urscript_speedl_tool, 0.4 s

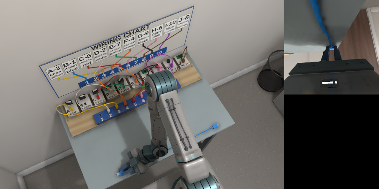R -76 1341 246, -73 58 -37, 44 -1 -90, 14. Base. Camera 1358, 1 90 43, 100 -1 0

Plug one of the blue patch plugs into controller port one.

speedl(in_tool([-0.064, -0.004, -0.046, -0.06, 0.08, -0.03]), a=5)
rq_move(255)
set_base([0.000, 0.000, 0.000])
